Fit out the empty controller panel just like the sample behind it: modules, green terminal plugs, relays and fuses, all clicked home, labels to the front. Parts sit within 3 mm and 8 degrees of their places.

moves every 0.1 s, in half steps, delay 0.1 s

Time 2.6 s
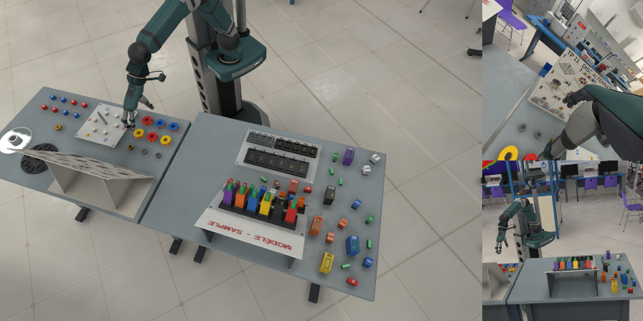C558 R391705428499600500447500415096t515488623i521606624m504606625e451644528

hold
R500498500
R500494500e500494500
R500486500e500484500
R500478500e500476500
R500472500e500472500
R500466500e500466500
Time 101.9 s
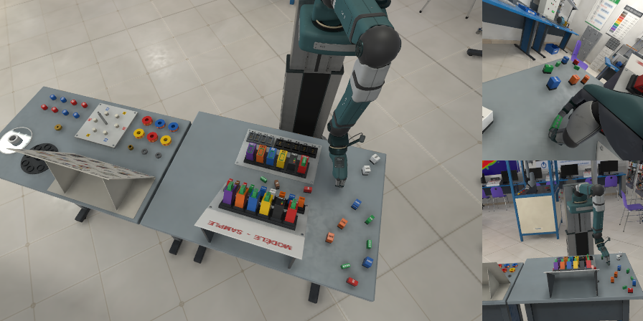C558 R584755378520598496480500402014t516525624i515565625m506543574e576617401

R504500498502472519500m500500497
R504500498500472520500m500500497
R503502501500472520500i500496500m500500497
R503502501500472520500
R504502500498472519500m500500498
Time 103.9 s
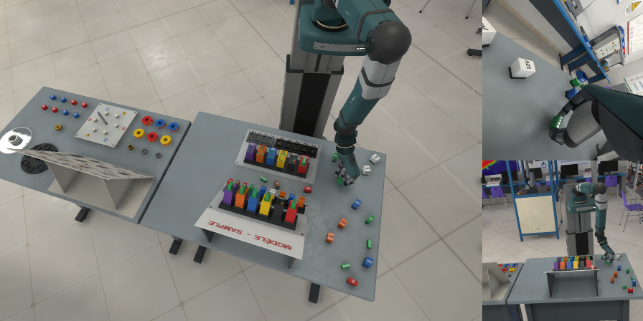C558 R585753378476596488545500411013t515526624i516564625m507544567e582613402

R472426530501510497500t502522493i503479492m500500497
R456422548501516497500m500501498
R434434563502524495500
R414452567502532495500
R397468564502538495500
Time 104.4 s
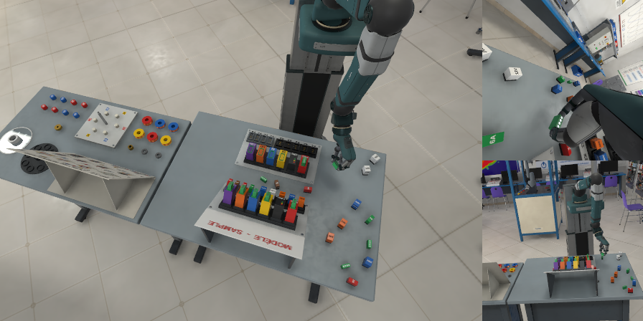C558 R574734390478597492532500405012t515527624i515564625m507545563e571594407

R388480558502544495500
R379490548502548495500
R374496537500550496500
R380500521500546496500
R391504508500540496500
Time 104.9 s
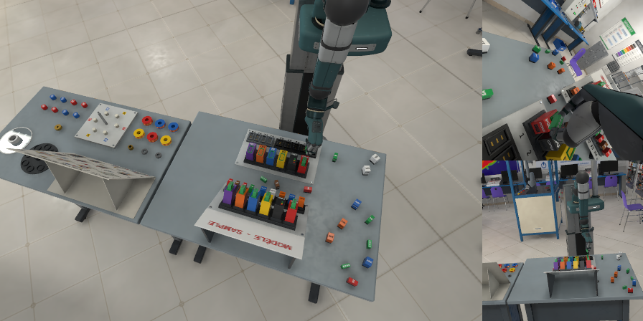C558 R548730402482598500496499400012t515527624i515564625m507545563e549592411

R412510496501530497500
R431512488499522498500
R454514486499512498500
R474514490500506500500
R487512495
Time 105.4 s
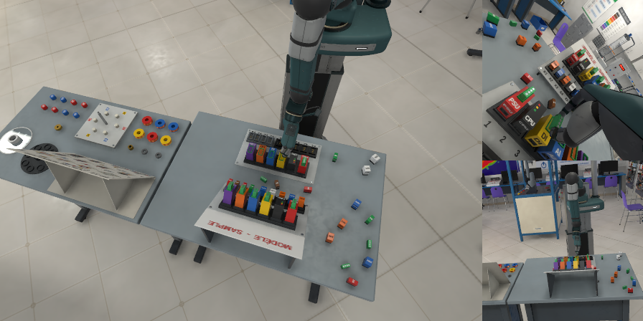C558 R528732400486599504472500404012t515527624i515564625m507545563e535592416

R495508498500502500500
R497504499
hold
hold
hold
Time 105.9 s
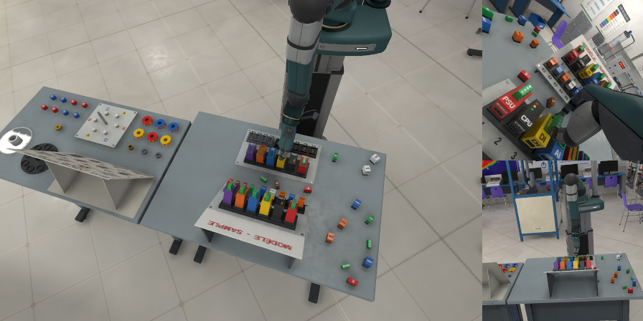C558 R527734399486599504470500405012t515527624i515564625m507545563e534594416

hold
R500502500497502499500
R500506500495506498500
R500506500
R500506500
R500506500
R500508500
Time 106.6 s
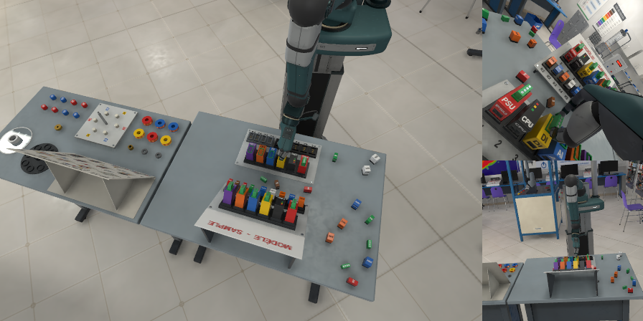C558 R527735399487599502468498405012t515527624i515564625m507545563e533596415

R500510500
R500512500
R503514501
R503518501
R502518499
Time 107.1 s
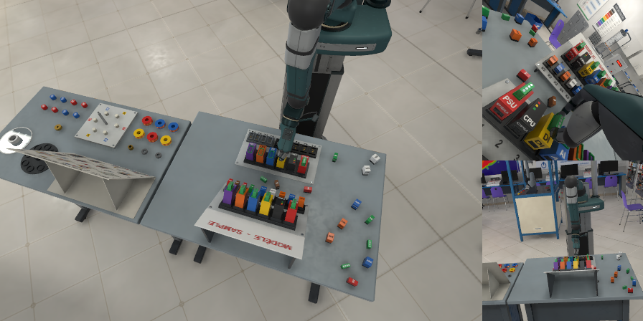C558 R527737399487599502468498405012t514527624i515564625m507545563e533598415

R502514499
R500508500
R500502500
hold
hold
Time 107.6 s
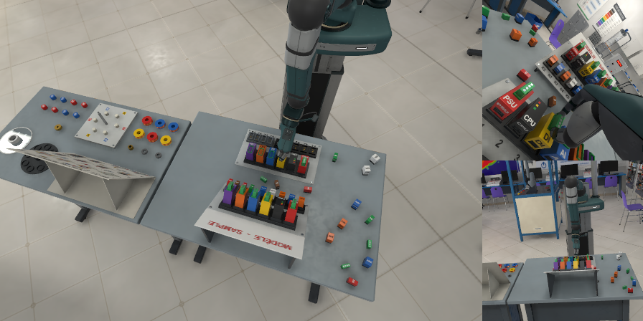C558 R527737399487599502468498405012t514527623i515564625m507545563e533598415

R503502501t502516496i503484495
R500500500t501505499i501494499
R500500500t500499500i500501500
R502498499t500497500i500503500
R504488498t500495500i500505500
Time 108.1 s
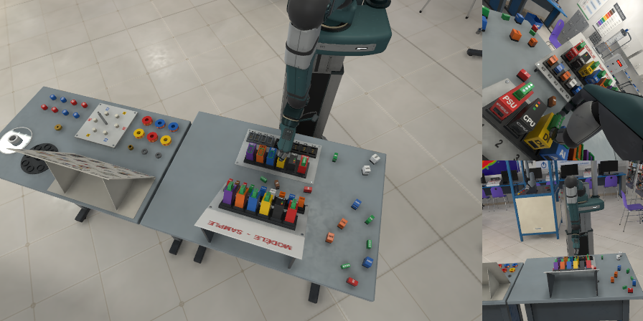C558 R527737399487599502468498405015t514525624i515566625m507545563e533597415

R506476493t500493500i500509500m500499505
R518470477498498496500t501495500i500507500m500500506
R534468458497498493500t501498501m500500506
R550474436495496489500m499500505
R564482418494494487500m499499505
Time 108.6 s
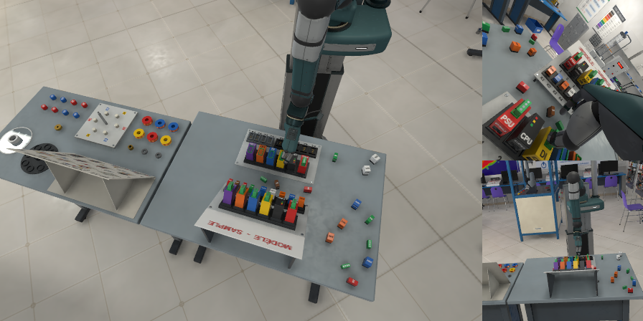C558 R532730393491600500469498405026t515519624i515574625m507545570e538591415

R574488407494492487500
R579492403494490487500
R582494399494492487500
R583498398496492486500
R582500399496494486500
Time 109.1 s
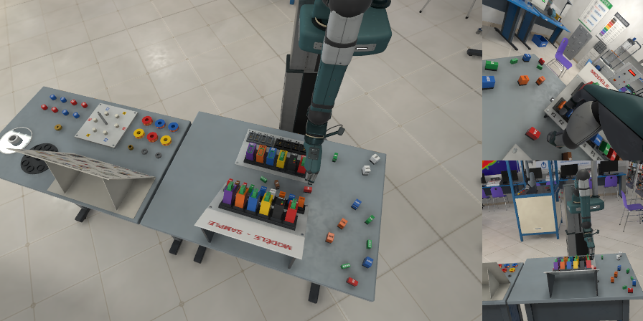C558 R551728368503600496476497403025t515519625i515575625m506544574e554589411

R582502399497496488500
R582504401497496488500
R582508401497498488500
R581512402496500486500
R581518402498502486500
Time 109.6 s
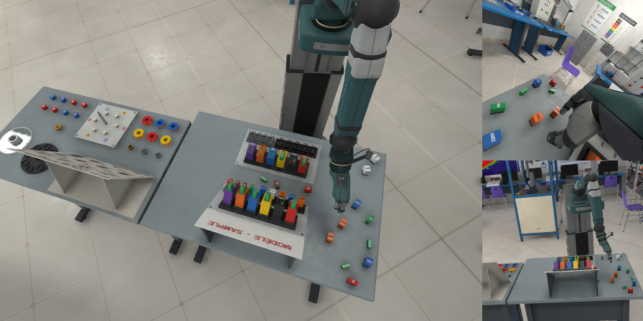C558 R573729342514599494479497402025t515519625i515575625m506544574e568595406

R578526405498502486500
R576536411498504486500
R565550425499506487500
R551562442500506489500
R533564465497504493500
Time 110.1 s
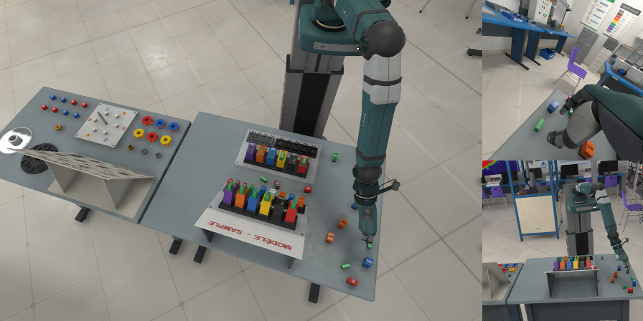C558 R593739319526596494476500403025t515519625i515575625m506544574e578614401

R519558483
R508544494497500499500
R504530498
R502520499
R499510498
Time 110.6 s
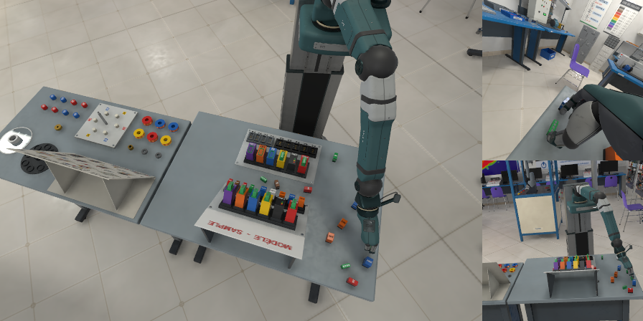C558 R597750315528596493475500403025t515519625i515575625m506544574e580631401

R498504501500500500500
hold
R500500500
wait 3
R498506501t500506500i500495500
R498512501
R500516500t500506500i500495500
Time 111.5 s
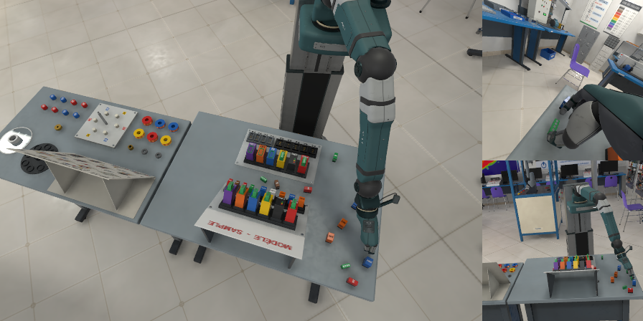C558 R597752315528596493475500403023t515520625i515574625m506544574e580633401

R502516499t500506500i500495500
R502510499t500505500i500495500
R500504500t500505500i500495500
Rt500503499i500497499
Rt500505498i500495498m500500498
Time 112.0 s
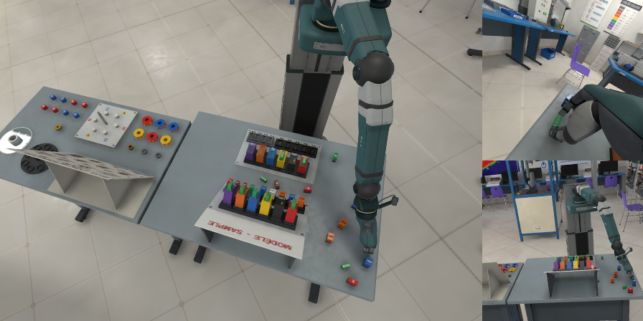C558 R597755315528596493475500403013t515528625i516568626m506544574e580636401

R500504500m500500497
R500506500501498502500t500507499i500494499
R502504499502488510500t500507499m500500497
R504504498504476518500
R504504498504470523500i501494499m500500497
R504504500503468525500
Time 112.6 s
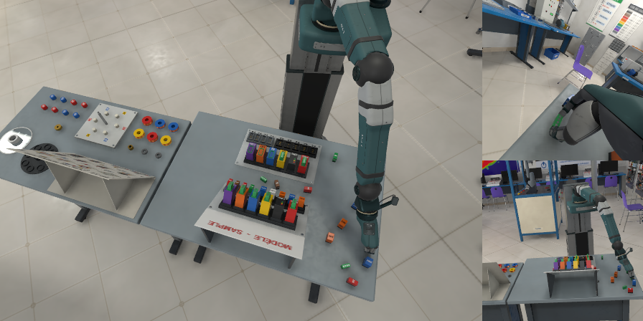C558 R598755315522597496483500401012t516528625i515567625m506544569e581637402

R504504500502468523500
R505506502502468523500
R505506502500466524500
R505506502497466523500
R506502499495468522500m500500499
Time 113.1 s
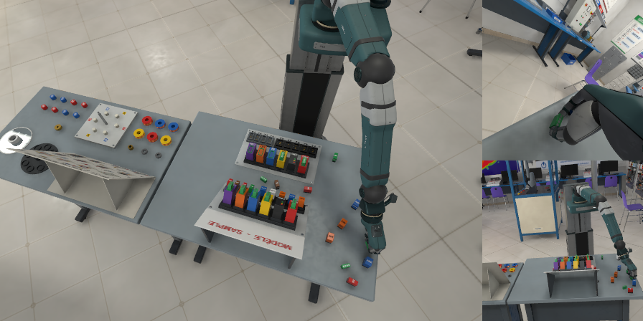C558 R598756315501600500512500401012t515529625i515567625m506544567e582638402

R505502502495468522500
R503504503495468522500
R503504503493468523500
R504504505490468522500
R504504505490470522500
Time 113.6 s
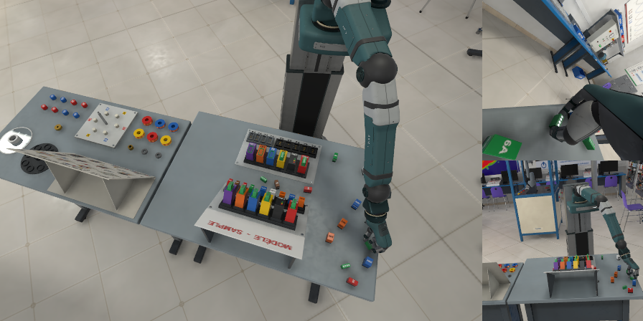C558 R598756315482598492540500408012t515529625i515567625m506544567e584638402

R503504503490476518500
R502504504492482512500
R501504502494490507500
R500504500499496503500
hold
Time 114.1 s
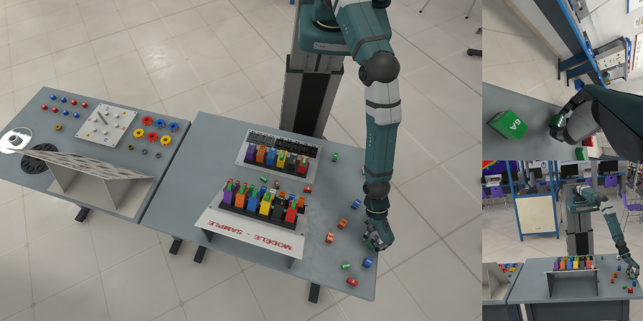C558 R598756315471593479557500418012t515529625i515567625m506544567e585637402

hold
R498486501t500508498i501491498
R494468501t501515496i502485496
R486446502500502500500t502522493i503478493m500501499
R474432505500506500500t502523492i503477492m500501498
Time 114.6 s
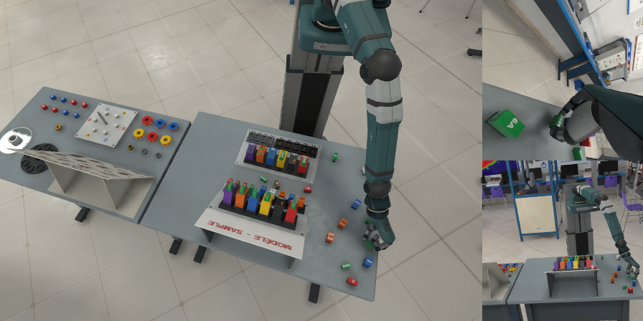C558 R598753315471593480557500418011t515529625i515567625m506544567e585633402

R451422518501512497500m500501498
R427420533503516497500m500500498
R406434554503520497500
R394454572503524497500
R390472587505526496500
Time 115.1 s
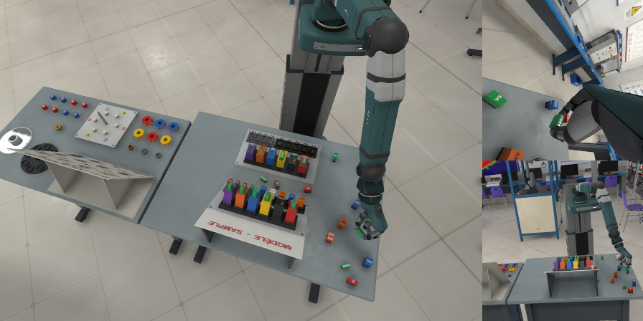C558 R583734322471594483548499412011t515530624i515566625m506545564e578609402

R391480593505526496500
R393488597503526497500
R395492603503526497500
R398496605503528497500
R401498606501528497500
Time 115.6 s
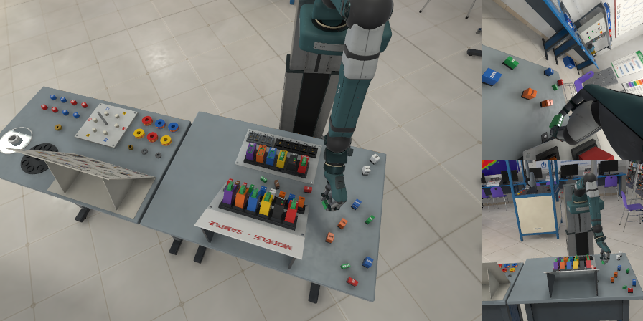C558 R557729347472596492526499404011t515530624i515566625m506544563e563594407

R403500610501530497500
R404502612501532497500
R407502615501532497500
R413504614501534497500
R422508610503532497500
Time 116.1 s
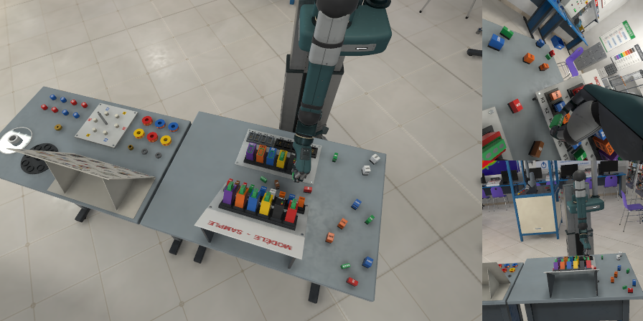C558 R533729375474597499500499400011t515530624i515566625m506544563e546589413

R433510599501530497500
R447512581501526497500
R460514567501520497500
R472516546500514500500
R483516530500508500500
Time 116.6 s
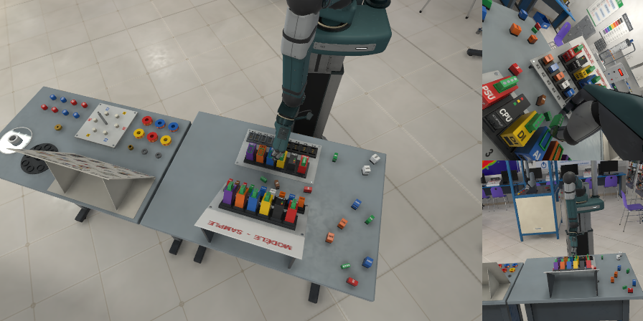C558 R518731398478597506475500403011t515530624i515566625m506544563e530591419

R491512515
R494508507
R497504503
R499502503500500500500
hold
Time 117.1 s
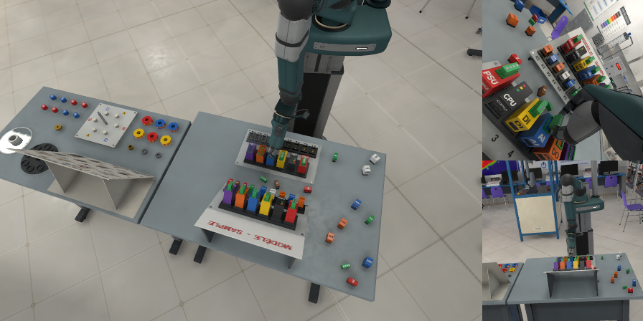C558 R516734403478597506471500404011t515530624i515566625m506544563e527594420

R500500500
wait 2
R501502502497502499500
R504504505496504500500
R503506503497504499500
R501506502
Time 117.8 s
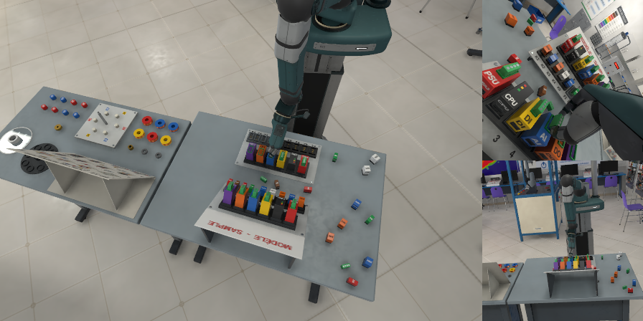C558 R517735403479598505470498405011t515530624i515566625m506544563e527595419

R500506500
R500508500
R502510499
R502512499
R502514499500500500500
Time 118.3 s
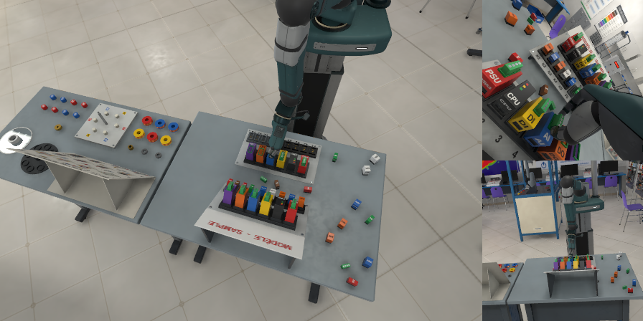C558 R517737403479598505469498405010t514530624i515566625m506544563e526597419

R502518499
R500518500
R500514500
R500508500
R500502500
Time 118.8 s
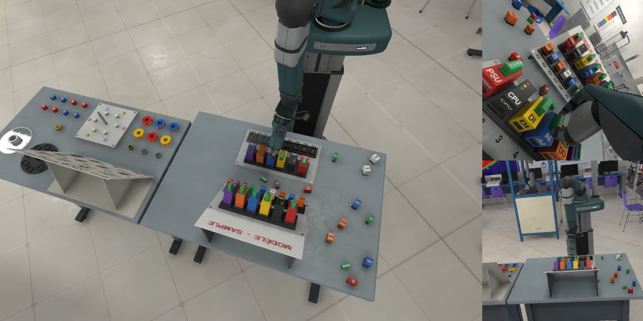C558 R517737403479598504469498405010t513530624i515566625m506544563e526598418

R500502500
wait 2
R500502500t502512497i502489497
R500500500t500499500i500499500
Rt500498500i500502500
R500496500t500496500i500504500
R500486500t500493500i500506500m500500502
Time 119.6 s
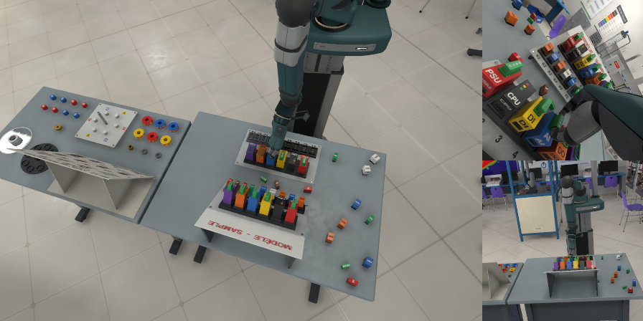C558 R517737403479598505469498405014t513527624i515568625m506544563e526598419

R498472496499502498500t501493500i500506500m500500506
R489460481496512491500t501496500i500502500
R477458460492526482500t501499500m500500506
R460482432486538474500t501500500m500499505
R452508419484542470500
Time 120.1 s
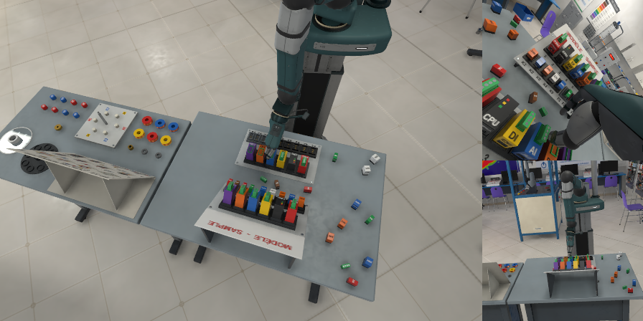C558 R514729397489599503457498410023t514521624i515573625m506544571e528589422

R465514441491530480500m500500502
R487504477m500500501
R499498498m500500501
R501498502498500501500
hold
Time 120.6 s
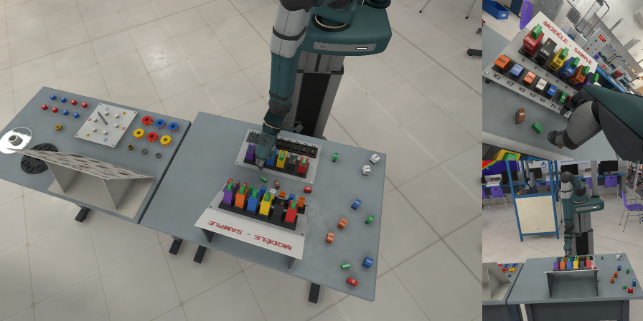C558 R509730387501600498442499419022t515521624i515573625m506543574e527591421

hold
R494540487498508495500t500505500i500495500
R489578476495516489500
R490586478496514491500i500495500
R497568488t501500500i500499500
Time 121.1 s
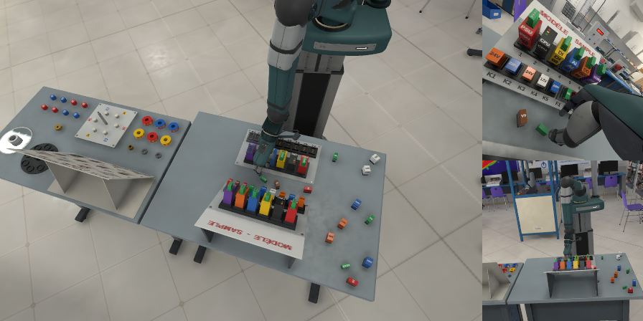C558 R507743383506600495436500423016t515525624i515569625m506543574e525603418

R501546497t501506499i501493499m500500499
R502532499t500502500i500498500m500500501
R500520500500500500500t500507499i501493499m500500499
R500512500t500498500i500501500m500501501
Rt500498500
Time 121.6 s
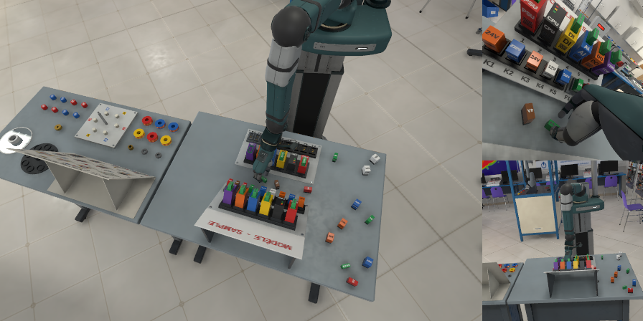C558 R507751383506600495435500424008t516530624i516564625m506543573e524611416

hold
hold
Rt500500501
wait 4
R498508501t500506500i500497501
R498516501
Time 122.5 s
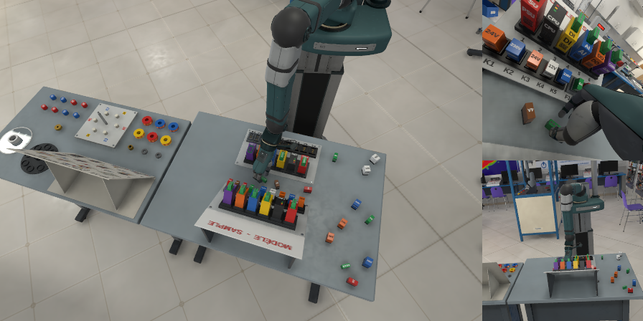C558 R507751383506600495435500424013t515527625i516566625m506544574e524611416

R500522500t500506500i500495500
R500520500t500506500i500493500
R500514500t499505500i500493500
Rt500506500i501494500
R501504502t500503499i501496499
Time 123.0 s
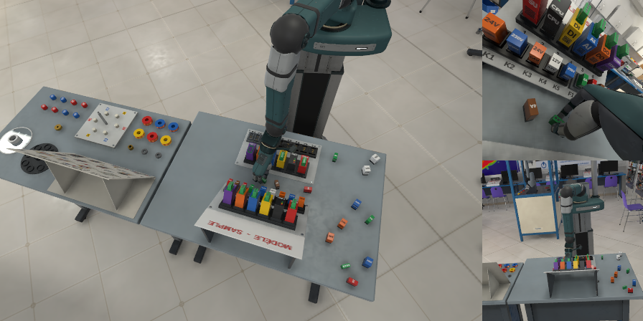C558 R507755383506600495435500424001t515535625i515560626m506544574e523615415

R500502500t501506497i501493497m500500497
hold
Rt501508498i501493498m500500497
Rm500500497
hold
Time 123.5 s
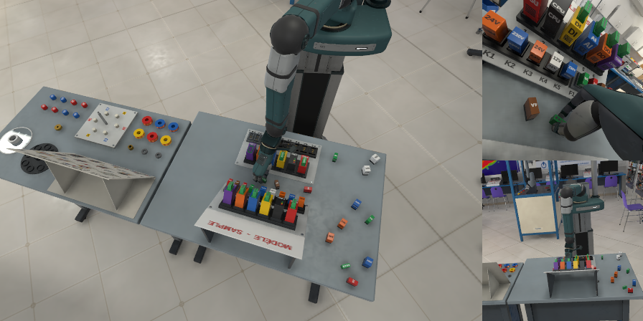C558 R507756383506600495435500424000t515536624i516557625m506544571e523616415

R500498500m500500497
R497488499
R490476498
R467466495500504500500i501492498m500500498
R443462495500510500500
